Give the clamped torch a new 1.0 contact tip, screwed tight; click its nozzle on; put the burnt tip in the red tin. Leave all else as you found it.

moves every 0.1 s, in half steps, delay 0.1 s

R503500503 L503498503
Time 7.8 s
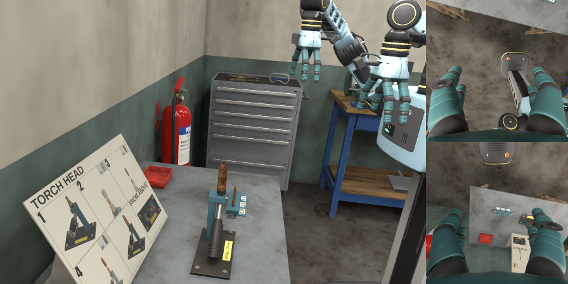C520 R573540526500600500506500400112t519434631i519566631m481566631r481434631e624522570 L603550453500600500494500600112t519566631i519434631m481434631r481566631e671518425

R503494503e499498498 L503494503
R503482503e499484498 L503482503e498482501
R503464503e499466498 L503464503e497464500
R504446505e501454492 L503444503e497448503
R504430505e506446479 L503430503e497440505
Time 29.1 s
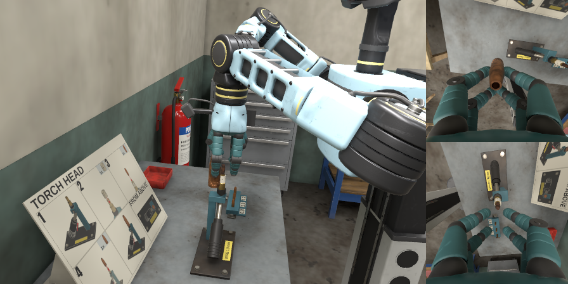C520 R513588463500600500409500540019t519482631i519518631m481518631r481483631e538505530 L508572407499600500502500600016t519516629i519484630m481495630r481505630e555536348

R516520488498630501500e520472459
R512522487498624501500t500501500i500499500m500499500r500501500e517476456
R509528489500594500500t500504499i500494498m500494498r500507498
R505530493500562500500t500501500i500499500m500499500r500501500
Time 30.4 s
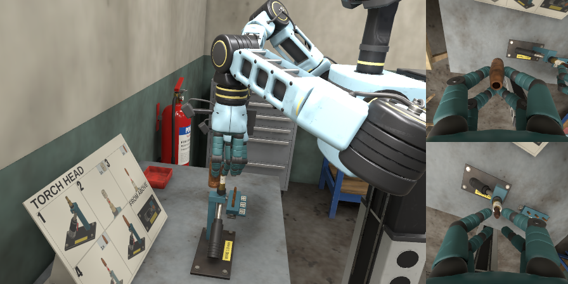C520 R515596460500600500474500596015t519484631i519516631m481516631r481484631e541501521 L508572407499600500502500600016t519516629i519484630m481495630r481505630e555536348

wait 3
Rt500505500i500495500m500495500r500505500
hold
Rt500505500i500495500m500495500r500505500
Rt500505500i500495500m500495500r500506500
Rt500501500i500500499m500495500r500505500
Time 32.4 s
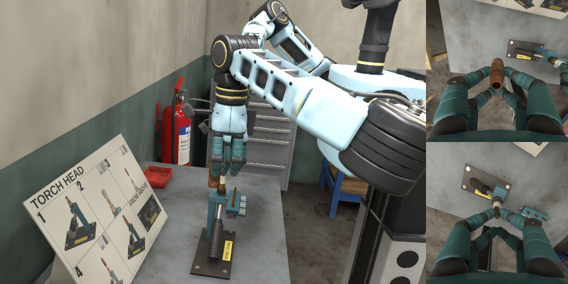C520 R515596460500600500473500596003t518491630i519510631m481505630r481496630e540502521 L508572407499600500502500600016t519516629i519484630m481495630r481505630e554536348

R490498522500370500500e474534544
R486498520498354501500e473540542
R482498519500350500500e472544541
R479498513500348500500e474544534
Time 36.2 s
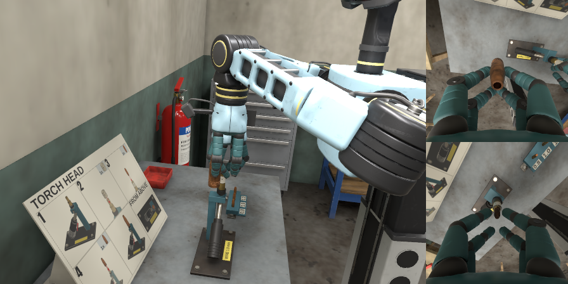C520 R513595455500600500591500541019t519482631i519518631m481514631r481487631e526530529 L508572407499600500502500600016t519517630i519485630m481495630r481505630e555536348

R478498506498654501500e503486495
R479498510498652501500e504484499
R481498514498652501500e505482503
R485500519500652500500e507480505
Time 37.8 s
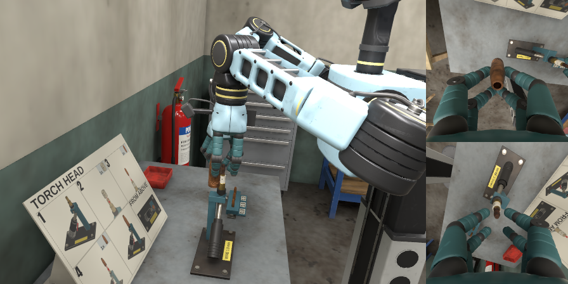C520 R510595463500600500401500489022t519481631i519519631m481518631r481482631e534512531 L508572407499600500502500600016t519517630i519485630m481495630r481505630e555536348

R526500496500652500500e523458472
R523500490500654500500i500495500e525460465
R522500486500654500500t500505500i500495500m500496500r500504500e527460458
R517498483500646500500t500505500i500495500r500504500e527464455 Li501543464
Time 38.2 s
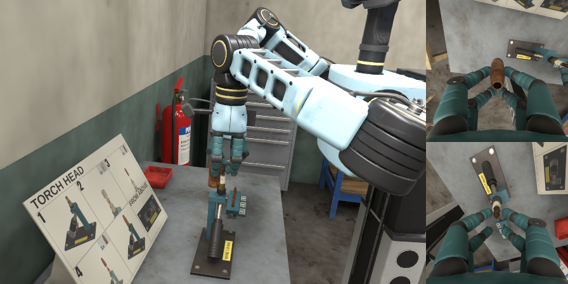C520 R514595463500600500419500558014t519485631i519515631m481515631r481485631e537507528 L508572407499600500502500600016t519517630i519485630m481495630r481505630e555536348

R511498488500606500500i500495500m500496500r500504500
R506498495498554501500t499500500m500496500r500504500
R500498506500478500500t500505498i500492497m500494498r500507498
R495498515500416500500t500515493i500478488m500480490r500520490
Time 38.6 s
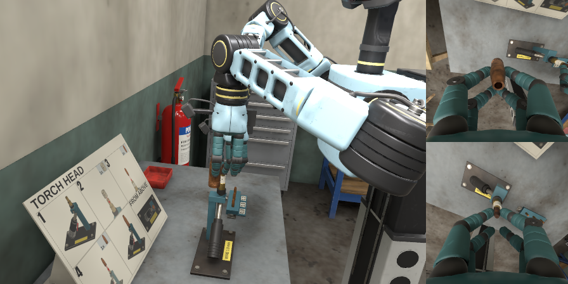C520 R516595460500600500470500595007t519488631i519512632m481511631r481489631e540502522 L509572407499600500502500600016t519517630i519485630m481495630r481505630e554536348

R490500519500374500500t500523487i500467478m500471481r500529480e473536539
R486498520500354500500t500520489i500470481m500477485r500523485e472540541
R482498516498348501500t500519490i500472483m500479487r500521487e473542536
R479498513500348500500i500473484m500480488r500520488e475544532 Li501542465
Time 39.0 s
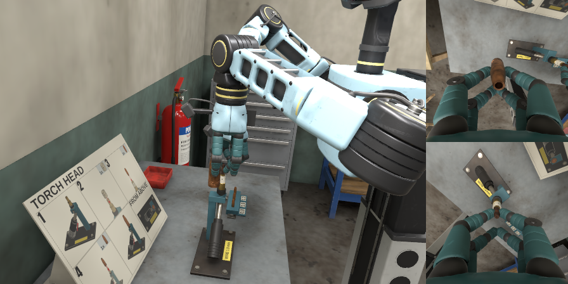C520 R514595463500600500419500558003t518490630i519510631m481505628r481495628e536508528 L508572407499600500502500600016t519517630i519485630m481495630r481505630e555536348

R477498507500348500500e477544525 Li501542465
R477498501500348500500t500518491e478544517 Li501542465
R478498496500348500500e478542511 Li501542465
R479498492500346500500e478542506 Li501542465
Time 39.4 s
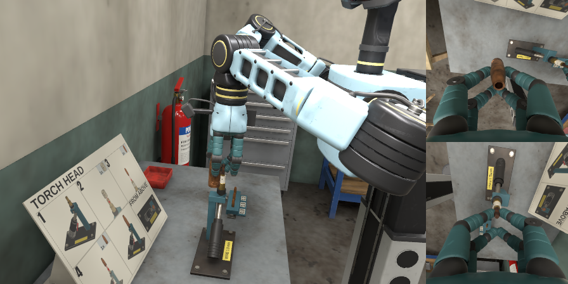C520 R510595463500600501402500479003t518490630i519510631m481505628r481495628e532515532 L508572407499600500502500600016t519517630i519485630m481495630r481505630e555536348

R481498487500346500500e482540500 Li501542465
R486498483500346500500e482538495 Li501542465
R490498479500348500500e485534492 Li501542465
R494498478500348500500e485534489 Li501542465
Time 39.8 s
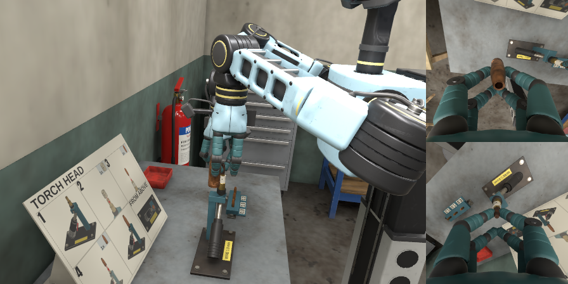C520 R507595462500600501442501419003t518490630i519510631m481505628r481495628e530519531 L508572407499600500502500600016t519517630i519485630m481495630r481505630e555536348

R500498479500348500500i500474485m500481489r500519489e488528486 Li501542465
R504498478499348498500e489528488 Li501542465
R511498480500346500500e489528488 Li501542465
R515498481500346500500e491524489 Li501542465
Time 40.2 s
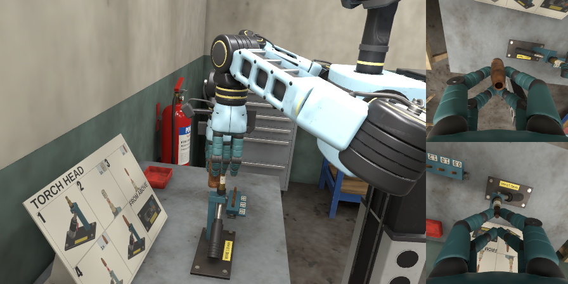C520 R506595458500600501521501402003t518490630i519510631m481505628r481495628e528524529 L508572407499600500502500600016t519517630i519485630m481495630r481505630e555536348

R521498484500346500500t500517492e492522491 Li501542465
R524498487500348500500e493520492 Li501542465
R526498493500348500500e494520500 Li502542465
R527498498500348500500e495518504 Li502542465
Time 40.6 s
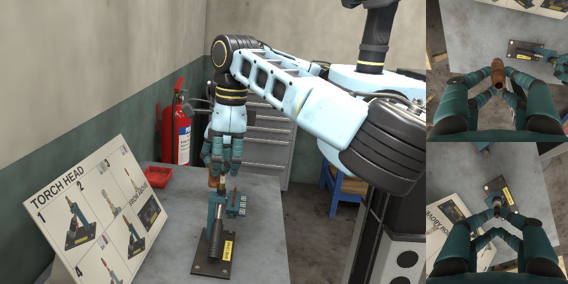C520 R509595455500600500587501450004t518490630i519510631m481505628r481495628e527527528 L508572407499600500502500600016t519517630i519485630m481495630r481505630e555536348

R527498503500346500500e497516508 Li502542465
R526498509500346500500i499475486m500482490r500518490e497518508 Li502542465
R525498513500346500500e498518515 Li502542465
R520498517500356500500e499514517 Li502542465
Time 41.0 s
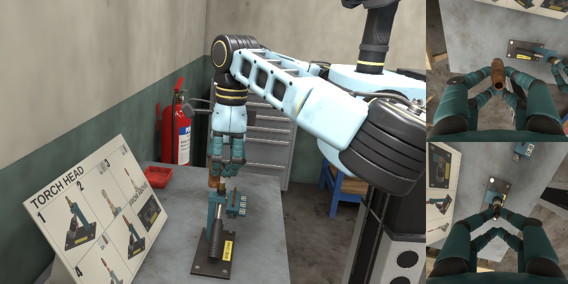C520 R512595454499600500595501531004t518490630i519510631m481505628r481495628e526530529 L508572407499600500502500600016t519517630i519485630m481495630r481505630e555536348

R515498514500394500500 Li502542465
R509498511t500516492i499475486m500483490r500517490 Li502542465
Ri499476486 Li502542465
R503498503500492500500i499476487m500483491 Li502542465
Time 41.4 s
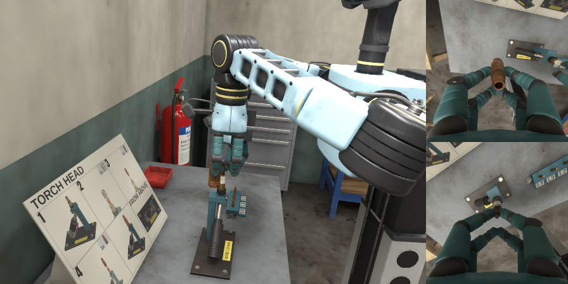C520 R515595456499600500557501582004t518490630i519510631m481505628r481495628e526532532 L508572407499600500502500600016t519517630i519485630m481495630r481505630e555536348

Ri499476486 Li502542465
Ri499476486 Li502542465
Ri499476486m500483490 Li502542465
Rt500508497i499487495m500491496r500509496 Li502542465
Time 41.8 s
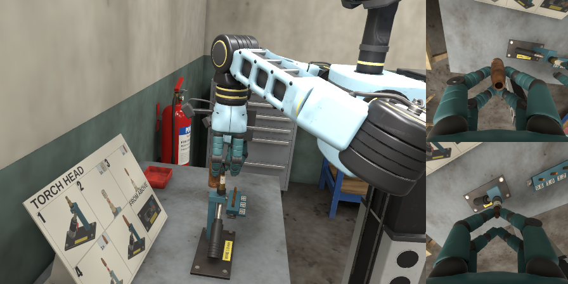C520 R515595456500600500554500584004t518490630i519510631m481506628r481495628e526532532 L508572407499600500502500600016t519517630i519485630m481495630r481505630e555536348

R503496503500496500500t500501500i500500501m500500499r500501500 Li502542465
R500496500500522500500t500498500i500502500m500502500r500498500 Li502542465
R493498495500570500500t500496500i500504500m500504500r500496500 Li502542465
R486498491500616500500t500493500i500507499m500507501r500491501e500490482 Li502542465
R484498490500642500500t500492499i500507499m500509501r500490501e501484480 Li502542465
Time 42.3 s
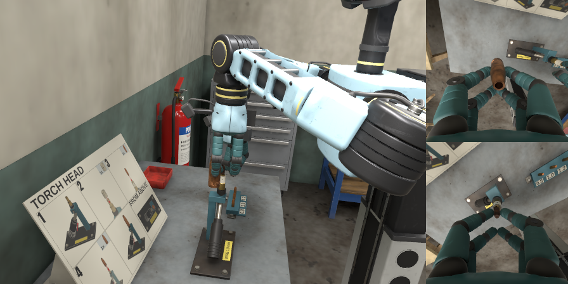C520 R514595455500600500575500566012t518486631i519514631m481510629r481491629e526532531 L508572407499600500502500600016t519517630i519485630m481495630r481505630e555536348

R481498493500650500500t500495500i500505500m500508502r500491502e503482482 Li502542465
R479498497500652500500i500502500m500506501e502484485 Li502542465
R479500503500652500500r500497501e503486492 Li502542465
R480498507498652501500e503484495 Li502542465
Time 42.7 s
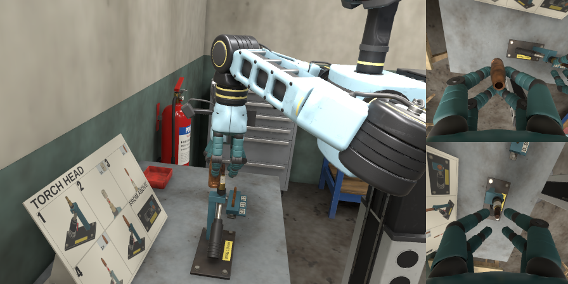C520 R511595454500600500600500500022t518481631i519519631m481517630r481483631e526529529 L508572407499600500502500600016t519517630i519485630m481495630r481505630e555536348

R481498511500652503500e504484499 Li502542465
R483498517500654500500r500499500e505482503 Li502542465
R486500520500654500500e507482508 Li502542465
R490500525500654500500e508480509 Li502542465
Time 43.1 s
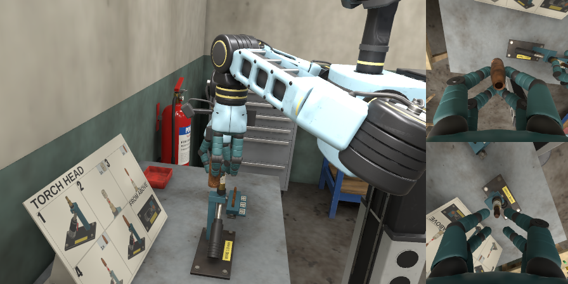C520 R507595456500600500559500419022t518481631i519519631m481518631r481482631e527526529 L508572407499600500502500600016t519517630i519485630m481495630r481505630e555536348

R495500525500652500500e509478511 Li502542465
R500498527500652500500e512472514 Li502542465
R505498527498652501500 Li502542465
R511498525498654501500 Li502542465
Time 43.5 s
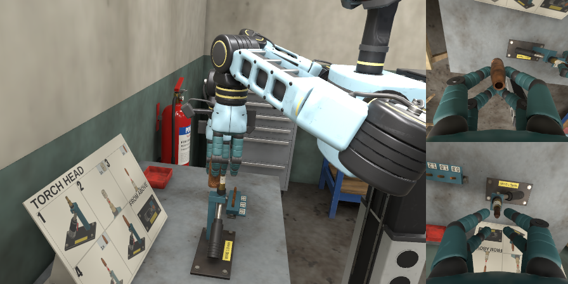C520 R506595459500600500490500400022t518481631i519519631m481518631r481481631e528523530 L508572407499600500502500600016t519517630i519485630m481495630r481505630e555536348

R515498524500654500500e514470509 Li502542465
R520498520500654500500e517466504 Li502542465
R522498516500652500500e517462498 Li502542465
R523500512500652500500e519462494 Li502542465
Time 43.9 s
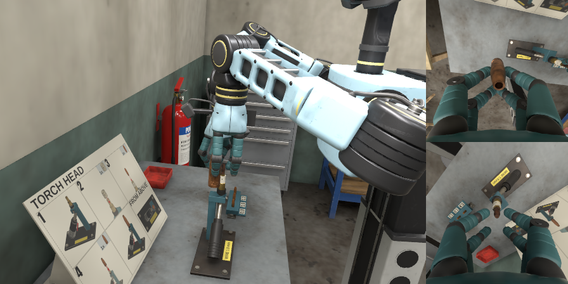C520 R509595463500600500413500450022t518481631i519519631m481519631r481481631e531516532 L508572407499600500502500600016t519517630i519485630m481495630r481505630e555536348

R527500506500652500500e519460489 Li502542465
R528500502500654500500e521460482 Li502542465
R527498498500654500500t500504500i500495500m500496500r500505500e521460476 Li502542465
R525498492500654500500e523460469 Li502542465
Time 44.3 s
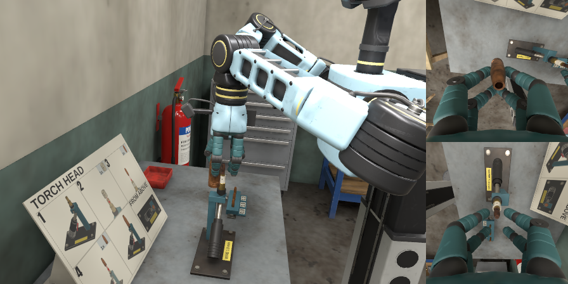C520 R512595463500600500405500531021t518481631i519518631m481518631r481482631e535510530 L508572407499600500502500600016t519517630i519485630m481495630r481505630e555536348

R521498487498652501500t500504500r500505500e525460462 Li502542465
R518500484498652501500t500504500i500495500m500496500r500505500e527462455 Li502542466
R512500487498628501500t500504500i500495500r500505500e523468459 Li502542466
R508498491500584500500t500504500i500495500m500496500e513482473 Li502542466
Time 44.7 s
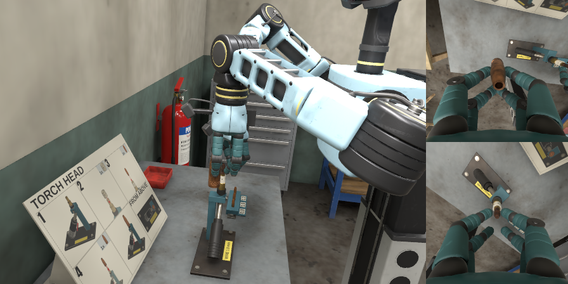C520 R515595461500600500449500586011t518486631i519513631m481514631r481487631e538505525 L508572407499600500502500600016t519517630i519485630m481495630r481505630e555536348

R503498500500516500500t500504500m500496500r500503500e500498494 Li502542466
R499498511500444500500t500505498i500492497m500493498r500508497 Li502542466
R495500518500392500500t500515492i500475486m500478488r500523487 Li502542466
R489498520500362500500t500523486i500464475m500468478r500533476e473540542 Li502542466
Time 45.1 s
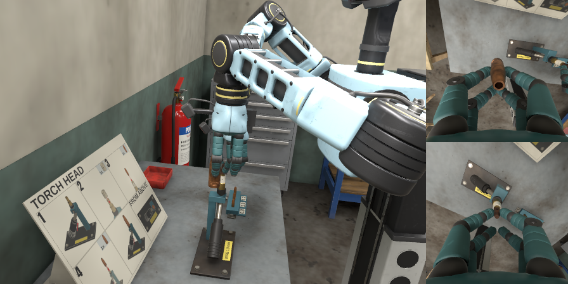C520 R515595461500600500456500590006t518489631i519511631m481508630r481493630e539503523 L508572407499600500502500600016t519517630i519485630m481495630r481505630e554536348

R485498519500352500500t500520489i500468479m500475483r500525482e475542538 Li502542466
R481498514500348500500t500519490i500470481m500476485r500524484e475542532 Li502542466
R478498508500348500500e476544527 Li502542466
R477498504500346500500i500469481e476544521 Li502542466
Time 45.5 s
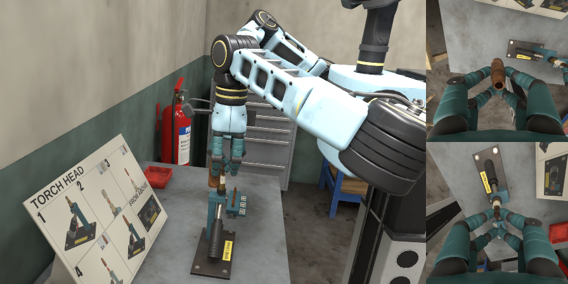C520 R512595463500600500402500521003t518490630i519510631m481506628r481496628e534511531 L508572407499600500502500600016t519517630i519485630m481495630r481505630e555536348

R477498498500346500500e478544514 Lt499472486i502542466
R479498494500346500500e480542507 Li502542466
R481498490500348500500e481540503 Li502542466
R484498485500348500500e483538496 Li502542466
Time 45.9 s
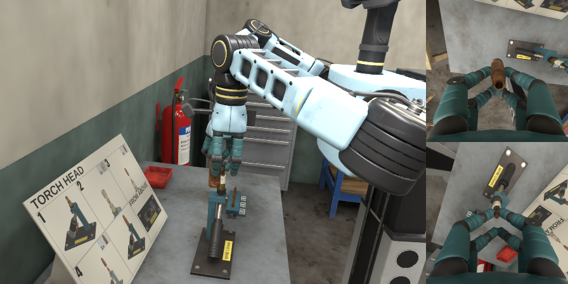C520 R508595463500600500414500450003t518490630i519510631m481506628r481496628e532516532 L508572407499600500502500600016t518517630i519485630m481495630r481505630e555536348

R487498482500348500500e483536493 Lt501472486i502542466
R493498480500346500500e485534489 Li502542466
R497498479500346500500e485532486 Li502542466
R504498478500346500500e488530486 Li502542466
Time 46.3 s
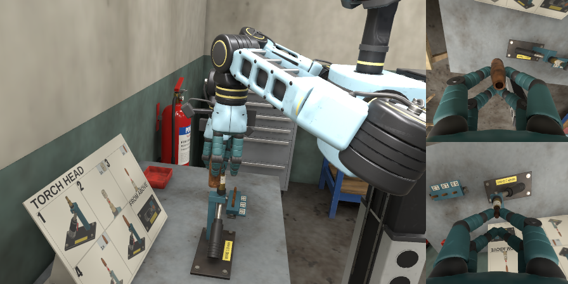C520 R506595459500600500490500401003t518490630i519510631m481506628r481496628e528523531 L508572407499600500502500600016t519517630i519485630m481495630r481505630e555536348

R508498479500348500500e490526485 Li502542466
R513498481500348500500e491524487 Li502542466
R517498483500348500500e492522491 Li502542466
R521498487500346500500t500518491i500470481m500477486r500523485e492522491 Li502542466
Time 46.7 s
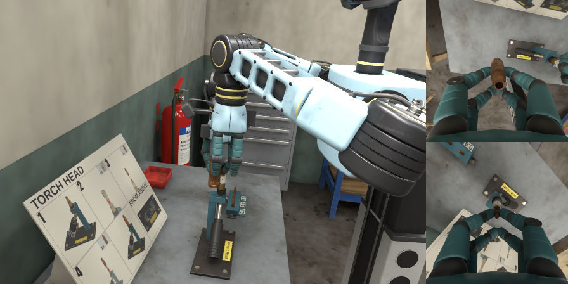C520 R507595456500600500559500419003t518490630i519510631m481506628r481496628e527526529 L508572407499600500502500600016t519517630i519485630m481495630r481505630e555536348

R523498490500346500500e493520495 Li502542466
R526498496500346500500e494520500 Li502542466
R527498500500348500500e495518504 Li502542466
R527498506500348500500e497516508 Li502542466
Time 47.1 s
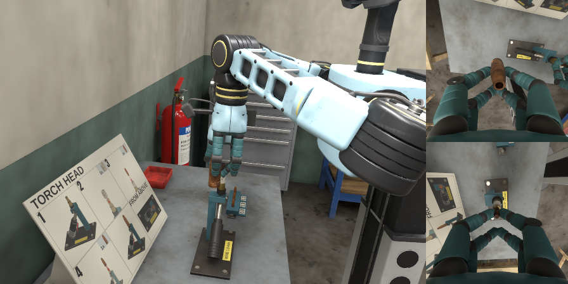C520 R510595454500600500599500490003t518490630i519510631m481506628r481496628e526529528 L508572407499600500502500600016t519517630i519485630m481495630r481505630e555536348

R525498510500348500500e498516513 Li502542466
R523498514500346500500e499514517 Li502542466
R519498515500372500500 Li502542466
R511498512500416500500 Li502542466
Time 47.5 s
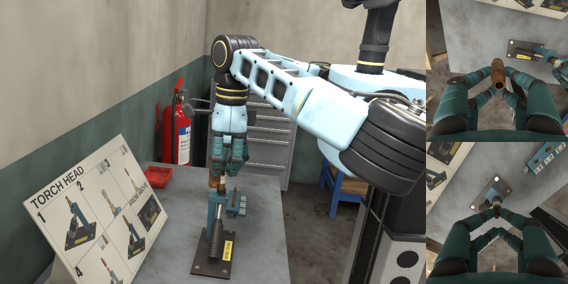C520 R514595455500600500574500567003t518490630i519510631m481506628r481496628e526531530 L509572407499600500502500600016t519517630i519485630m481495630r481505630e555536348

R507498508 Li502542466
Li502542466
Li502542466
Li502542466
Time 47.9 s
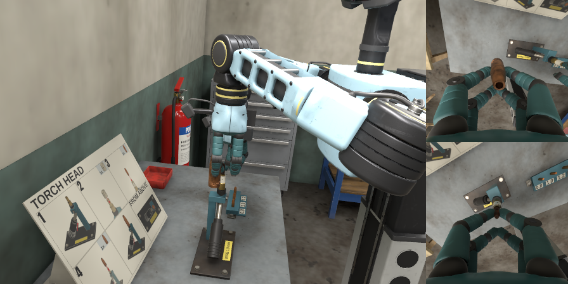C520 R515595456500600500554500584004t518490630i519510631m481506628r481496628e526532532 L508572407499600500502500600016t519517630i519485630m481495630r481505630e555536348

Rt500513494i500477487m500483490r500517490 Li502542466
R503496503500498500500t500505498i500492496m500494497r500506497 Li502542466
R501496502500502500500t500499500i500501500m500501500r500499500 Li502542466
R497496497500544500500t500497500i500503500m500503500r500497500 Li502542466
R491498492501594502500t500495500i500505500m500505500r500495500e501488486 Li502542466
R485498489501632502500t500492500i500508500m500508501r500490501e501486480 Li502542466
R481500490501648502500t500494501m500508502r500490502e503482482 Li502542466
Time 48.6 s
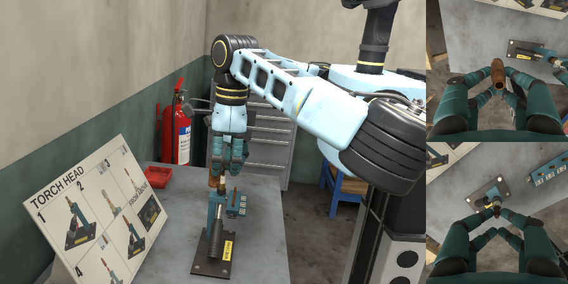C520 R514595455500600500575500566012t518486630i519514631m481510629r481492629e526531530 L508572407499600500502500600016t519517630i519485630m481495630r481505630e555536348

R479498494498652501500i500504500m500507502r500491502e502486487 Li502542466
R479498500498652501500e503484492 Li502542466
R478498506498652501500m500503501e503486495 Li502542466
R479498510498652501500e504484499 Li502542466
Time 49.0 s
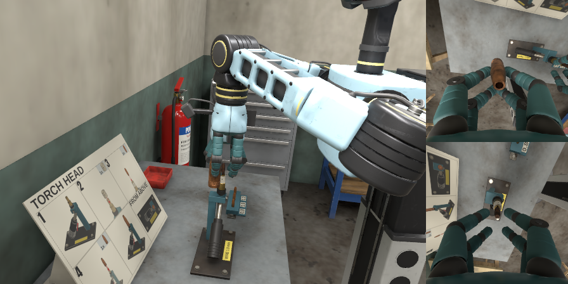C520 R511595454500600500600500500022t518481631i519519631m481517631r481483631e526529529 L508572407499600500502500600016t519517630i519485630m481495630r481505630e555536348

R482500516500654500500r500499500e504484502 Li502542466
R485500519500654500500e505484506 Lt500472485i502542466
R487498522500654500500e507480508 Li502542466
R493498525500652500500e509478513 Li502542467
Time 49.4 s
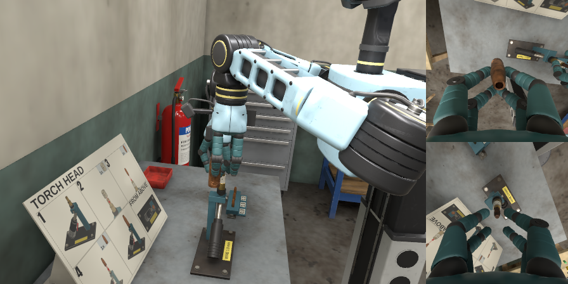C520 R507595456500600500559500419022t518481631i519519631m481519631r481482631e527526529 L508572407499600500502500600016t519517630i519485630m481495630r481505630e555536348

R498498525498652501500e509478513 Li502542467
R504498526498652501500e512474514 Li502542467
R510500526500652500500e513472512 Li502542467
R513498524500654500500e514470509 Li502542467
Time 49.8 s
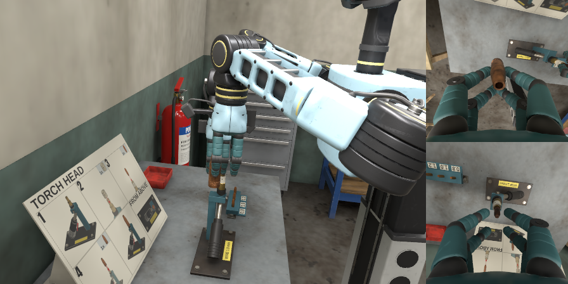C520 R506595460500600500480500402022t518481631i519519631m481519631r481481631e529521531 L508572407499600500502500600016t519517630i519485630m481495630r481505630e555536348

R517498522500654500500e515468508 Li502542467
R520498520500654500500e515466505 Li502542467
R523500514500652500500e517464498 Li502542467
R525500510500652500500e519462494 Li502542467
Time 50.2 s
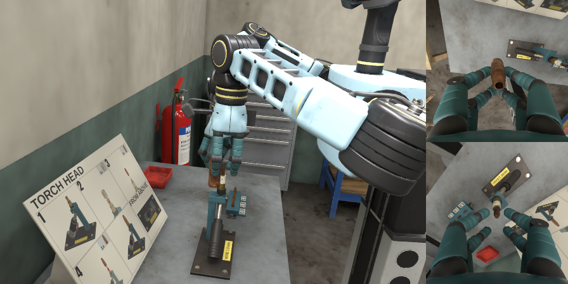C520 R508595463500600500419500441022t518481631i519519631m481519631r481481631e531517532 L508572407499600500502500600016t519517630i519485630m481495630r481505630e555536348

R527500503500652500500e519460486 Li502542467
R527498498498654501500t500506500i500495500m500495500r500504500e521460482 Li502542467
R526498493498654501500e523460475 Li502542467
R523498490498654501500t500506500i500495500m500495500r500504500e524460466 Li502542467
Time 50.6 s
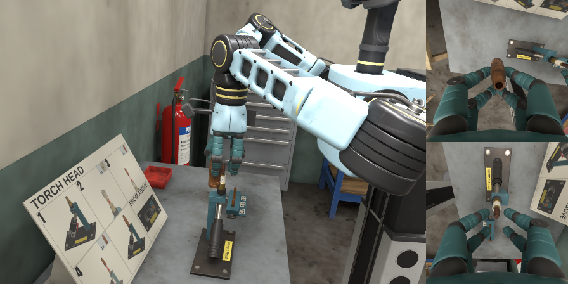C520 R512595463500600500405500531018t518483631i519517631m481517631r481483631e535509530 L508572407499600500502500600016t519517630i519485630m481495630r481505630e555536348

R521498487500652500500t500506500i500495500m500495500r500504500e525460459 Li502542467
R515498484500644500500i500495500m500495500r500504500e524464455 Li502542467
R511500488500606500500i500495500r500504500 Li502542467
R505500496500554500500i500499500m500499500r500502500 Li502542467
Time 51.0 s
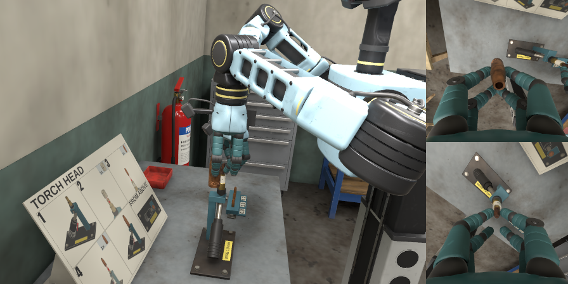C520 R515595461500600500457500590007t518489632i519512631m481511631r481487631e539503524 L509572407499600500502500600016t519517630i519485630m481495630r481505630e555536348

R500500506500480500500t500509496i500488495m500490495r500510496 Li502542467
R495500515500416500500t500515493i500479489m500481490r500518491 Li502542467
R490498519500374500500t500514493i500480490m500483491r500516492e476534539 Li502542467
R486498520500354500500i500480490m500486493e475540541 Li502542467
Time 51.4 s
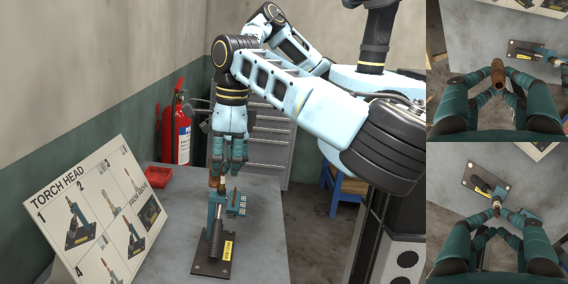C520 R515595461500600501448499586004t518490631i519511631m481505629r481494629e537506526 L509572407499600500502500600016t519517630i519485630m481495630r481505630e554536348

R480498517500350500500i500482491m500488494r500512494e476540534 Li502542467
R479498513500348500500t500513494r500511494e475544530 Li502542467
R477498507500348500500e477544523 Li502542467
R476498503500346500500e478544517 Li502542467
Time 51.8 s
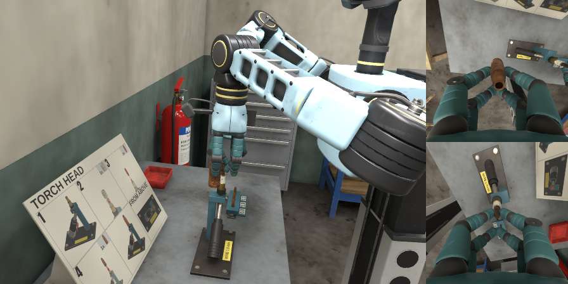C520 R512595463500600501405500531004t518490631i519511631m481505629r481494629e534510530 L509572407499600500502500600016t519517630i519485630m481495630r481505630e555536348

R476498497500346500500t500512495r500511495e479542510 Li502542467
R479498492500348500500e481540503 Li502542467
R481498487500348500500e482538497 Li502542467
R486498483500348500500e483536493 Li502542467
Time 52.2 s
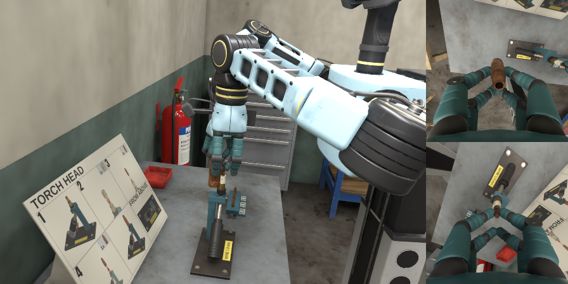C520 R508595463500600500419500441004t518490631i519511631m481505629r481493629e530518532 L508572407499600500502500600016t519517630i519485630m481495630r481505630e555536348

R490498479500346500500e484534488 Li502542467
R494498478500346500500i500483492m500489495r500511495e485532486 Li502542467
R500498476500348500500e487530485 Li502542467
R504498478500348500500e488528484 Li502542467
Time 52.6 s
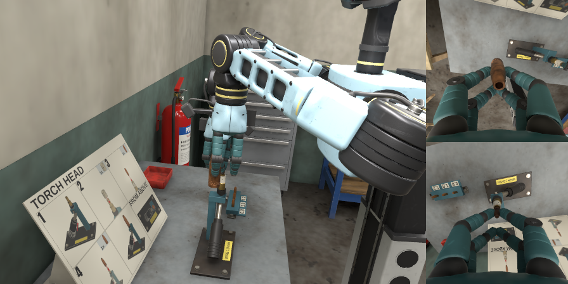C520 R506595459500600501490501401004t518490631i519511631m481505629r481493629e528523530 L508572407499600500502500600016t519517630i519485630m481495630r481505630e555536348

R511498480500348500500t500511495i500484492m500490495r500510495e491524487 Li502542467
R515498481500346500500i500485493m500491496r500509496e492522488 Li502542467
R520498483500346500500t500510496r500508496e493522492 Li502542467
R524498487500346500500m500492496e493522495 Li502542467
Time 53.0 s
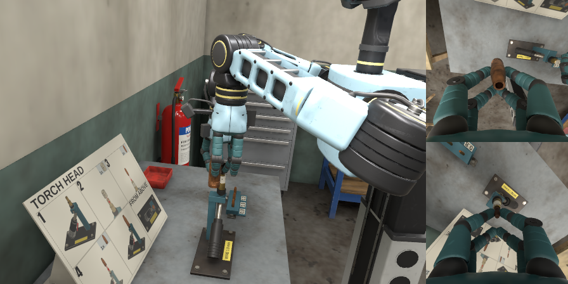C520 R507595456500600500567501426004t518490631i519511631m481505629r481493629e527527529 L508572407499600500502500600016t519517630i519485630m481495630r481505630e555536348

R526498493500348500500e494520500 Li502542467
R527498498500348500500i500486494e495518504 Li502542467
R527498503502348499500r500507497e497516505 Li502542467
R528498508502348499500e497516508 Li502542467
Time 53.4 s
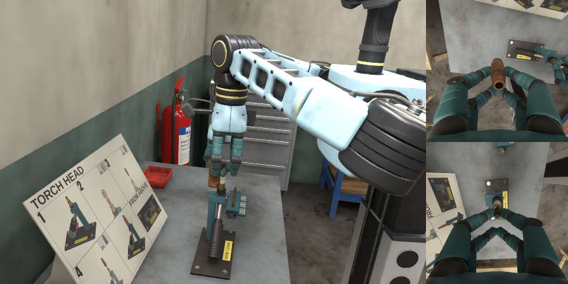C520 R510595454499600500599501490005t518490631i519511631m481505629r481493629e526529529 L508572407499600500502500600016t519517630i519485630m481495630r481505630e555536348

R525498513500346500500t500509496m500493496e498516515 Li502542467
R523498517500354500500i500487494m500493497e499514517 Li502542467
R516498515500394500500m500494497 Li502542467
R509498511500440500500 Li502542468
